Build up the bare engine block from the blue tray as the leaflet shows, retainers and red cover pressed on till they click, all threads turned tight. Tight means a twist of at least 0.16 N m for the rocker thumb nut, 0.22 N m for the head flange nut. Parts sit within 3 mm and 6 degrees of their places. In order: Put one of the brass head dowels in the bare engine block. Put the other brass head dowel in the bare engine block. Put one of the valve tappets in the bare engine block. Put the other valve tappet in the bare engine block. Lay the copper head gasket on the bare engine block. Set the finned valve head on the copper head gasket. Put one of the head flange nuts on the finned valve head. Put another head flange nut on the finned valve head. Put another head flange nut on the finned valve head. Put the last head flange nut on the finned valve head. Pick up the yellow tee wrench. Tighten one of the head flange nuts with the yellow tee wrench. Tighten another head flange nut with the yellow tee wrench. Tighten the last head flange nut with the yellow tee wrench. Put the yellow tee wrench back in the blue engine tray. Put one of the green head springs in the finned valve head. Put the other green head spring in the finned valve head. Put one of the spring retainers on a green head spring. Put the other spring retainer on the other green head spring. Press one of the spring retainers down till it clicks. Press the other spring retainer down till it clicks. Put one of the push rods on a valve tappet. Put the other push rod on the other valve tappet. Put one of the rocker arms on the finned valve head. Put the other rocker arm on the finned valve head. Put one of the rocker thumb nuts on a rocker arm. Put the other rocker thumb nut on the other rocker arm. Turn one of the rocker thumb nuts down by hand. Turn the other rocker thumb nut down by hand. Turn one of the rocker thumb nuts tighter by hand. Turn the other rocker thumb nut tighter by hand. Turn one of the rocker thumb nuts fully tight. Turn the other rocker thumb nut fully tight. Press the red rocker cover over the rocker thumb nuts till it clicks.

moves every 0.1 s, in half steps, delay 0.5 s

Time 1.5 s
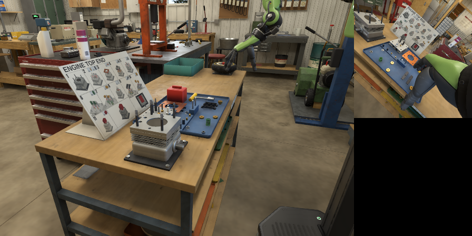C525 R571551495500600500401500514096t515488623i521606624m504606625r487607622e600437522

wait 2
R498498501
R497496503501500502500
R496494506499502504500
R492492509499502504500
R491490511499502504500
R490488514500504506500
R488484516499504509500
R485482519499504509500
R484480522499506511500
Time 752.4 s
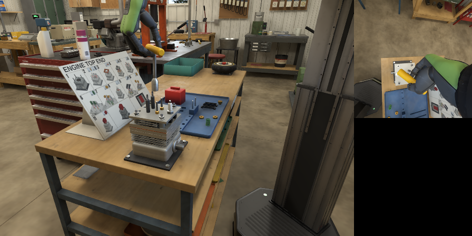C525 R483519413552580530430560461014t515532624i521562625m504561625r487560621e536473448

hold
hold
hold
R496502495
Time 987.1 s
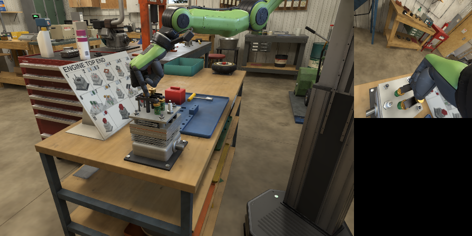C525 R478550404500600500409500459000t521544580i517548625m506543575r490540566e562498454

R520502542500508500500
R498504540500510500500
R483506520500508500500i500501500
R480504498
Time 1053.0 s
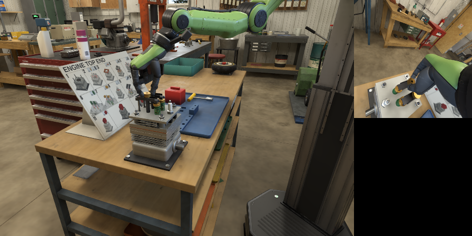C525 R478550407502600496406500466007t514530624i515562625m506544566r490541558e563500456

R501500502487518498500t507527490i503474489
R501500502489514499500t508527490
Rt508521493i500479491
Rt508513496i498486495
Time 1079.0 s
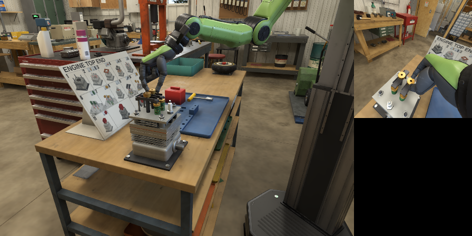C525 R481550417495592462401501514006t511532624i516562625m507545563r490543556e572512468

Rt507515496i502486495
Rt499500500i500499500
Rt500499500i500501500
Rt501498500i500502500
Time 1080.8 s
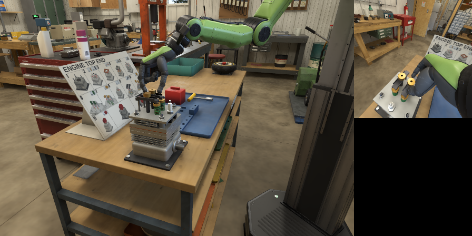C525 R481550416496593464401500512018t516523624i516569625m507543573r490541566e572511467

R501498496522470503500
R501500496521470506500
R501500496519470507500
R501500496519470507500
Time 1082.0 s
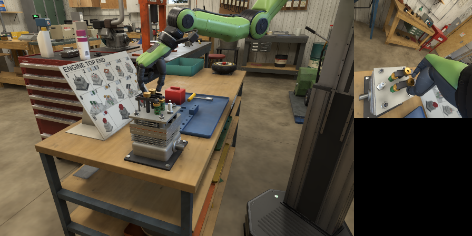C525 R481550416496600508411500453017t515524624i515569625m507543574r490541566e567505461

hold
Rt500505500i500495500
Rt501500500i500495500
Rt500499500i500495500
Rt501506499i501496499
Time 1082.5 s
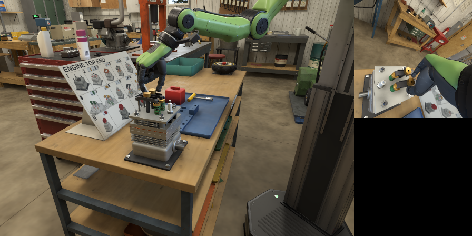C525 R481550415495600509412500453017t515524624i515569625m507543574r490541566e567506461

Rt502524492i504480492m500500498r500500498
Rt504539482i507466482m500500497r500500497
Rt505541479i507463479m500500497
Rt505541479i507463478m500500497r500500497
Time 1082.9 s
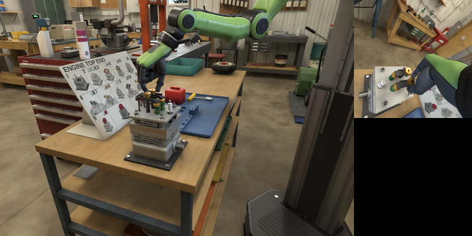C525 R481550415495600509412500453011t515528625i515564625m507543574r490541566e567506461

Rt505539480i508463479m500500497r500500497
Rt504537482i507466481m500500497
R500498500497504499500t503534485i506469485m500500497r500501497
R498498501494512496500t503530487i505472487m500500497
R498498501490518495500t503527489i505475489m500500497r500501497
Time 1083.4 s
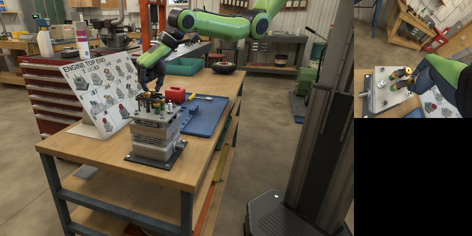C525 R481550415495600509412500453007t516531624i516561625m507544571r490541563e567506461

R499498503486522494500t503525491i504477491m500500497
R499500503484526495500t503523492i503479492m500501498r500501498
R499500503484526495500i501480492m500501498r500501498
R501500502484526495500t505522492
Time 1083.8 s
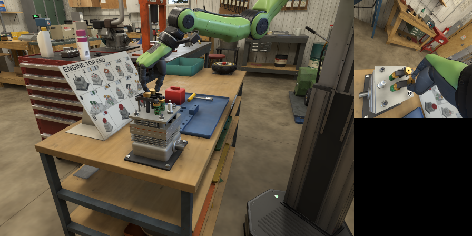C525 R481550415496600508411500454007t515531624i515561625m507544567r490541560e567506461

R499500504484526497500
R500500506482524497500t509524492i504479492
R500500506482526497500t510526491i504478491
R500500506480526498500
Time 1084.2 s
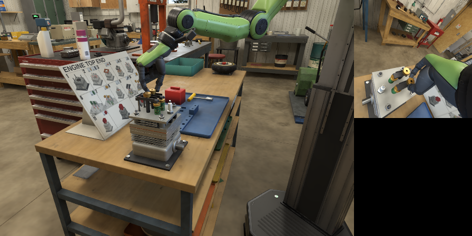C525 R481550416500600499405500468007t514531624i521561625m507544564r490542557e567506462

R500500506481524500500
R500500506481524500500
R502502506479524500500t511526491
R502502506480520502500
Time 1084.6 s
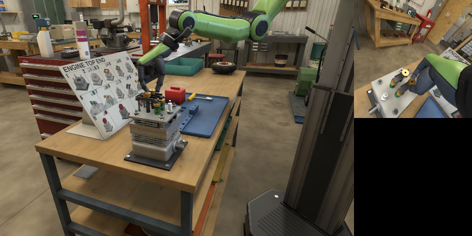C525 R481550415502599486401500486007t511530624i516561625m507545563r490543556e568507463

R502502506482516504500t513525491i503478491
R501502504488512502500
Rt511523491i504479491
R498500494498502501500
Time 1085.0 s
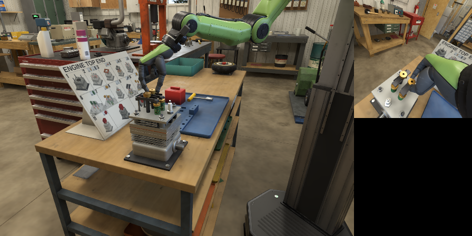C525 R481550416499596471400500504007t510531624i516561625m507545563r490543556e570510466

hold
Rt510524491i502477490
Rt505512497i500488496
Rt499500500i502500500
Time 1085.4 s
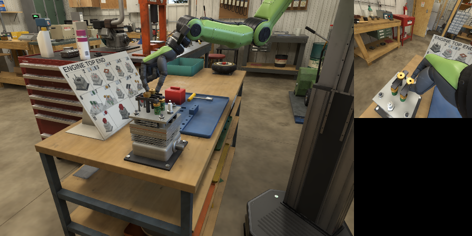C525 R481550417494592460401500516006t513532624i515561625m507545563r490543556e573512469

Rt500499500i501502500
Rt501498500i501502500
Rt502497500i501503500
Rt503494500i500505500m500499503r500499502
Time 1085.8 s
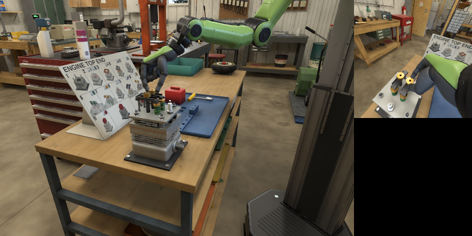C525 R481550417493591459401500517006t514532624i515561625m507545563r490543556e573513469

Rt504494500m500499507r500498506
Rt504495500i499502500m499499508r500498508
Rt503497501i499501500m499500506
Rt501499501m500500504r500500504
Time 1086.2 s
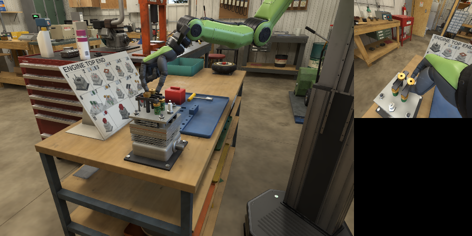C525 R481550416493591459401500517010t511529624i517564625m507545563r490543556e573512469

R500500500504496499500t499501500i499500500
R499498498510490499500t499502500m500500502r500500502
R497498497516484499500
R497498497522478497500t499501500
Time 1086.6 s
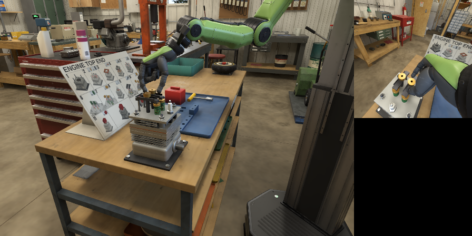C525 R481550416493591459401500517017t515524624i516569625m507543569r490541561e573512469

R498498494525474498500
R500498494525472500500
R501498496523470501500
R501498496522470503500m500500501
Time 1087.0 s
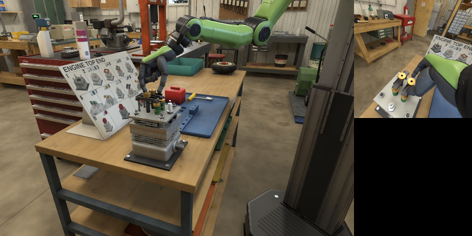C525 R481550416495593464401500512018t516524624i515569625m506543573r490541566e572511467

R501500496522470503500
R501500496520470504500
R499498496521470506500
R501500496519470507500
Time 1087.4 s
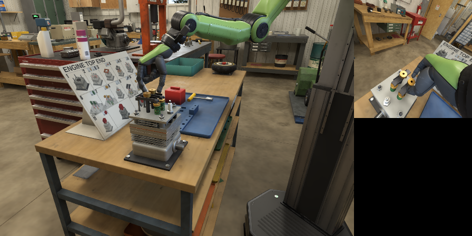C525 R481550416502598481400500493017t515524624i515569625m506543574r490541566e568508464

R501500496517472507500
R503500495513478506500
R501498497508486504500
R502500499
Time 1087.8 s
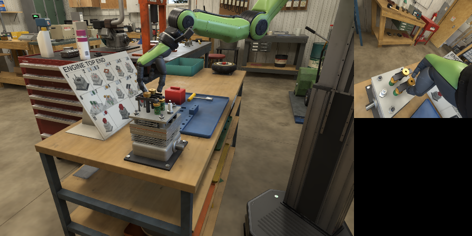C525 R481550416502600495404500473017t515524624i515569625m506543574r490541566e567506462

hold
hold
Rt500505500i500493500
Ri500491500
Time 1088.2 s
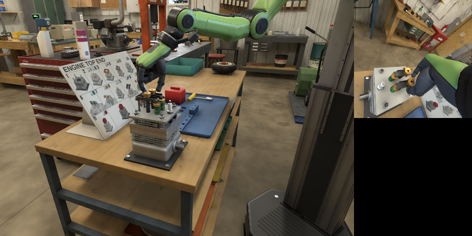C525 R481550415496600507411500455017t515524624i515569625m506543574r490541566e567506461

Ri500496500
Rt500501500
Rt502518495i503483494m500500498r500500499
Rt504536484i507466483m500500497r500500497
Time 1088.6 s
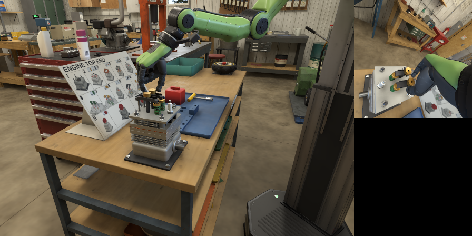C525 R481550415495600509412500453015t515525624i515568625m506543574r490541566e567506461

Rt506546474i509457472m500500497
Rt505544475i509459474m500500497r500500497
Rt505543476m500500497r500500497
Rt507540478i508460476m500500497
Rt507537481i507463479m500500497r500501497
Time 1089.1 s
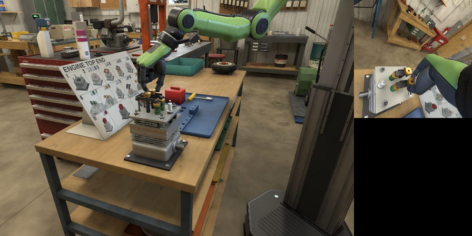C525 R481550415495600509412500453008t516530624i516562625m506543573r490541565e567506461

Rt507533485i507466483m500500497
R499498496497504499500t507530487i506469486m500500497r500501497
R499498498494510496500t506528488i505472487m500500497
R499498498490518495500t506526490i505475489r500501498
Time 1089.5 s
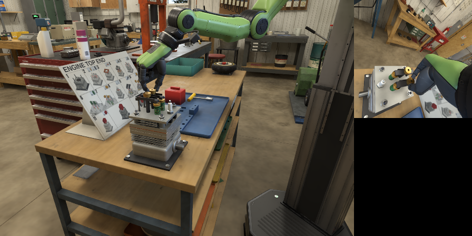C525 R481550416495600509412500453005t513532623i516561625m507543569r490541561e567506461

R500500500486524494500t506522492i504478491m500501498r500501498
R500498500484526495500t507521493i504480492
R501500502484526495500t507520493i503481493m500501499
R501500502484526495500t508521493i503480492
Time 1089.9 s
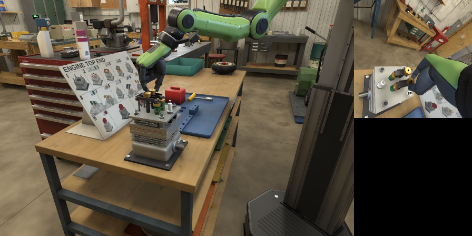C525 R481550416496600508411500455006t513531624i515561625m507544566r490542558e567506461

R501500502482526495500t509523492i503478491
R501500502482526497500t510525491i505476490
R501500502480526498500t510527490i504475489
R499500504480526498500
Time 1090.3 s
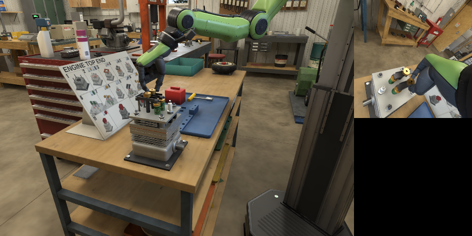C525 R481550416501600496404500472007t512531624i517561625m507545563r490543556e567506462

R500500506481526500500
R502500506479524500500
R501502504479524500500
R501502504480520502500t512526490
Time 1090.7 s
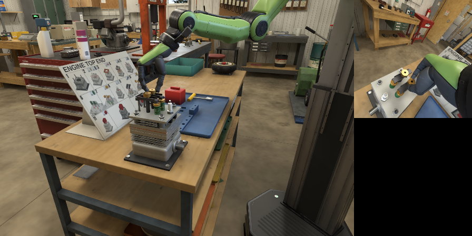C525 R481550415502599484401500488008t512530624i515561625m507545563r490543556e568507463

R502502506482518504500
R499502504488512502500
R499502503t514525490i503475489
hold
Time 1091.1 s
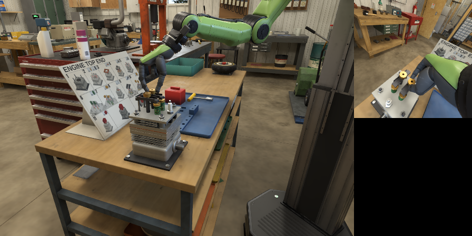C525 R481550416498595469400500506007t511531623i517561625m507545563r490543556e570510466

hold
Rt511526490i500473487
Rt511527489i500471486
R498498492i501472487
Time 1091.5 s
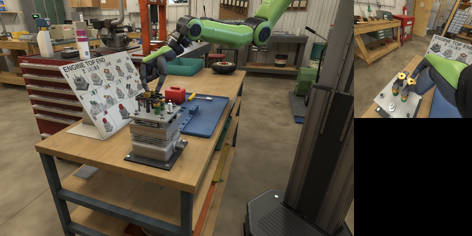C525 R481550416494591460401500516007t512531623i516561625m507545563r490543556e573512468

Ri504475488
Rt512526490i505476490
hold
hold
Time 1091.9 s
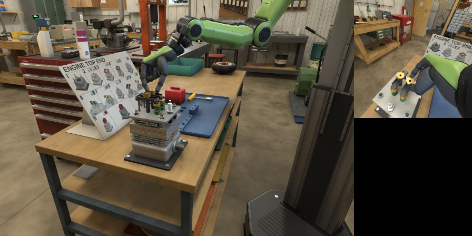C525 R481550417493591460401500517006t514531623i517561625m507545563r490543556e573512469

Rt506514496i502487496
Rt500499500i500499500
Rt500499500i500501500
Rt501498500i500502500
Rt502497500i500503499
Rt503495500i500505499m500500502r500499502
Rt503495501i500506500m500497504r500498506
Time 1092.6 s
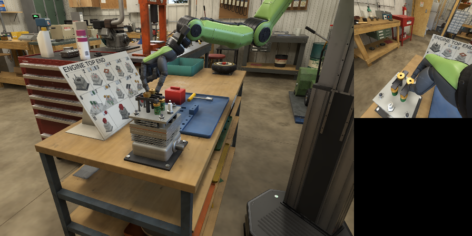C525 R481550417493591460401500516007t514531624i515562625m507545563r490543556e573512469

Ri500504501m500498508r501497507
R499500503m500499507r500499506
Rt500501500m499501506r500500504
R500498500504498499500m500500502r500500503
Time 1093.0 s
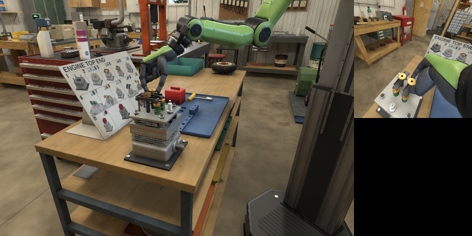C525 R481550416493591459401500516013t513527624i515565625m507545563r490543556e573512469

R501498497510492499500m500501502
R498496494516484499500
R498494494520478498500
R498492494525474498500
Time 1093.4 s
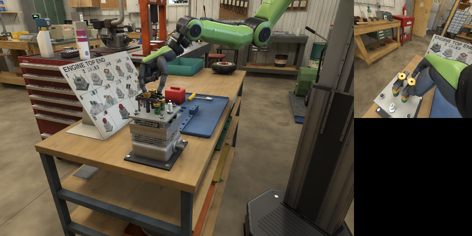C525 R481550416493591460401500516018t515523625i515570626m507543571r490540563e573512469

R501492496525472500500
R500490494523472501500
R501490496521472502500
R499490496520472504500
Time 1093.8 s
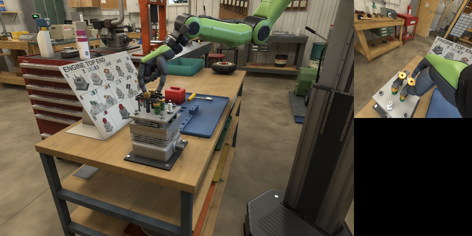C525 R481549416498595469400500506018t515524624i515570626m507544574r490540566e570510466

R501492496520470504500
R501492496520470504500
R503492495519470507500
R503494497517474507500
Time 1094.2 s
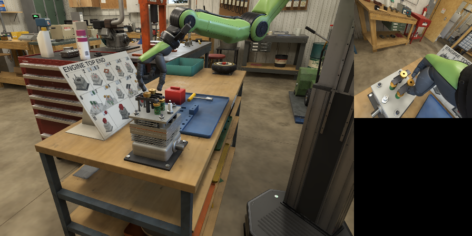C525 R481548415502599484401500488018t515524624i515570626m507544574r490540566e568508464

R503496497512480505500
R503498497508486504500
hold
hold
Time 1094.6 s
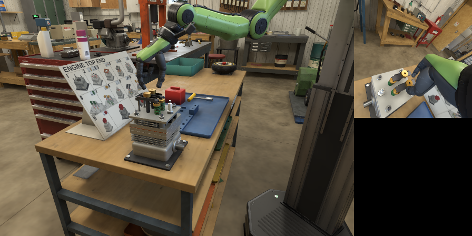C525 R481546415500600500406500467018t515524624i515570626m507544574r490540566e566506462

hold
R500500500
hold
hold
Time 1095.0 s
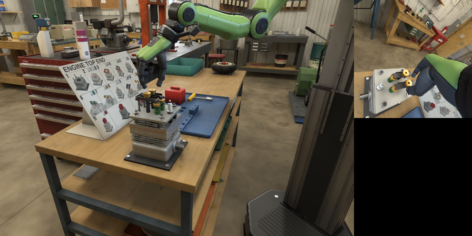C525 R481546415496600508411500454018t515524624i515570626m507544574r490540566e567505461

R498508501
R498518501
R498522501
R500518500
R499512498
hold
R500500500502500499500
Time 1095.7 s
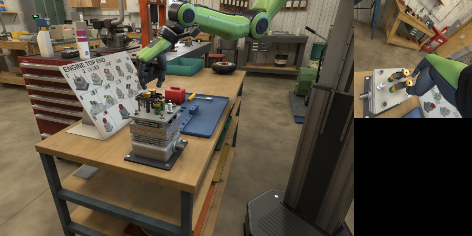C525 R481548415496600508411500454018t515524624i515570626m507544574r490540566e567505461

hold
R500498500500500500500
hold
Rt500504500i500495500
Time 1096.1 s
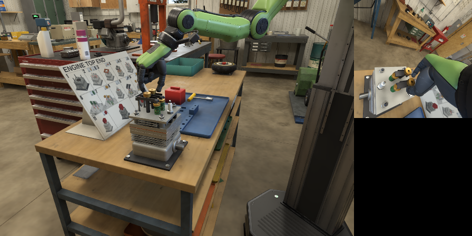C525 R481550415496600508411500454018t515524624i515570626m507544574r490540566e567506461

Rt500505500i500494500
Ri500494500
Rt499500500i500494500
Ri500494500
Rt500501500i500497500
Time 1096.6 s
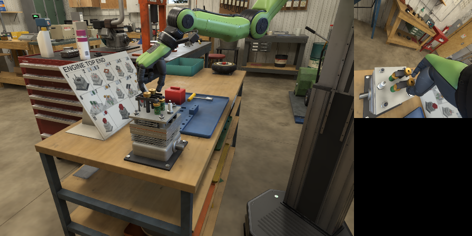C525 R481550415496600508411500454017t515524624i515570626m507544574r490540566e567505461

Rt502520494i503482493m500500499r500500499
Rt504538484i507466482m500500497r500500497
Rt506549472i510456470
R502500499t506547473i510457471m500500497r500500497
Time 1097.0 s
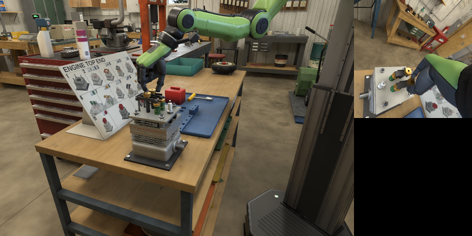C525 R481550415496600508411500454011t515527625i515563626m507544574r490540566e567505461

Rt506547473i510456470m500500497r500500497
Rt509545474m500500497
Rm500500497r500500497
hold
Rm500500497r500501497
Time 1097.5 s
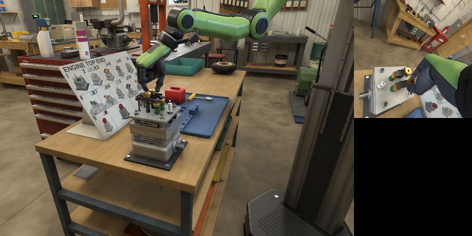C525 R481550415496600508411500454007t515529624i516560625m507544571r490540563e567505461

hold
R499498496497506497500m500500497
R499498498492514494500r500501499
R499498498488520495500
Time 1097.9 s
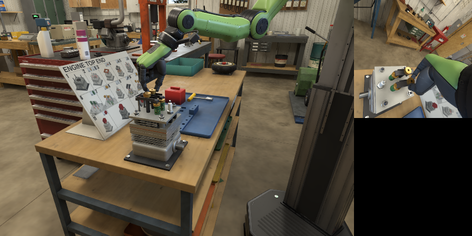C525 R481550416496600508411500454006t513532623i516561625m507544567r490540559e567506461

R497498499486520496500t510544475m500501499r500501499
R498498501486520496500
R498498501486520496500
R498500501488520495500t513544474i510455470r500501500
